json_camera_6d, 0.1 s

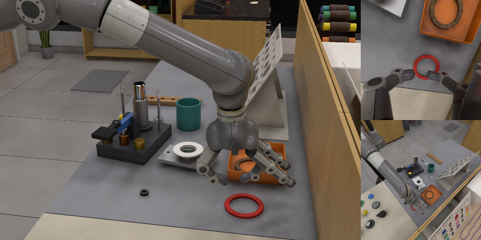R 124 143 1013, 9 86 51, 100 -8 -5, 26, tips 0 -26 158, 30 125 157, 0 23 160, -30 123 159. Base. Camera 625, -2 -91 -42
{"arm": {"position": [0.124, 0.143, 1.013], "rotation": [0.004, -0.511, 0.860, 0.996, -0.078, -0.052], "gripper": 0.026, "thumb": [0.000, -0.026, 0.158], "index": [0.030, 0.125, 0.157], "middle": [0.000, 0.023, 0.160], "ring": [-0.030, 0.123, 0.159]}, "base": [0.000, 0.000, 0.000]}

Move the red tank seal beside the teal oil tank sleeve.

{"arm": {"position": [0.119, 0.152, 1.006], "rotation": [-0.125, -0.468, 0.875, 0.989, -0.129, 0.072], "gripper": 0.026, "thumb": [0.000, -0.026, 0.158], "index": [0.030, 0.125, 0.157], "middle": [0.000, 0.024, 0.160], "ring": [-0.030, 0.125, 0.156]}, "base": [0.000, 0.000, 0.000]}
